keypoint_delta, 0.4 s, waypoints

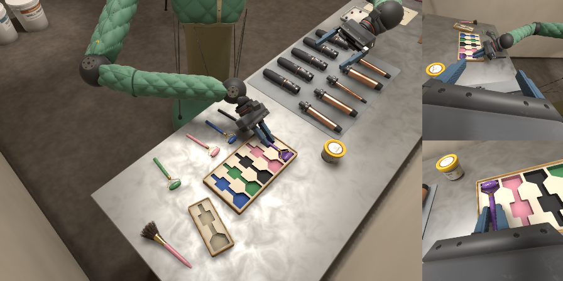R 197 807 577, 59 56 -58, -70 0 -71, 16. L 386 591 766, -83 39 -40, -45 -4 89, 110. Camera 835, 0 81 58, 100 0 0

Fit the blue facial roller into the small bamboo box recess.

R496470501498500498498500498 L500500500500500500500499500
